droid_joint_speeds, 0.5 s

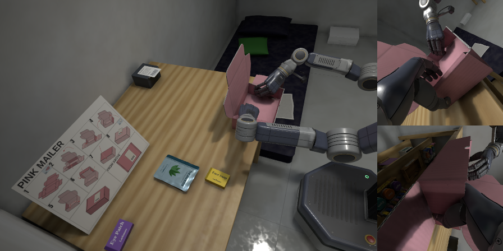R joints 20 19 -19 79 52 -61 -117, 581 -131 800, 72 2 -70, -1 100 2, 0, tips 13 38 124, 17 51 125, 3 50 125, -12 49 121, -28 49 109. L joints 0 43 13 52 48 -92 -108, 591 86 838, 28 -32 -90, 13 95 -30, 54, tips 15 -13 124, 21 -82 126, 4 -81 125, -13 -82 121, -27 -84 109. Torso joints 566. Base. Camera 474 750 1613, 34 -56 -76, -91 -38 -14

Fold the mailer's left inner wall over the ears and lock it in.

[0.00, 0.00, 0.00, 0.00, 0.00, 0.00, 0.00, 1.00, 0.000, 0.000, 0.000, 0.000, 0.000, 0.000, 0.000, 0.000, 0.000, 0.000, 0.000, 0.000, 0.000, 0.000, 0.000, 0.00, 0.02, 0.00, -0.04, 0.00, 0.02, -0.02, 0.44, 0.000, 0.000, 0.000, 0.000, 0.000, 0.000, 0.000, 0.000, 0.000, 0.000, 0.000, 0.000, 0.000, 0.000, 0.000, 0.000, 0.000, 0.000, 0.000]
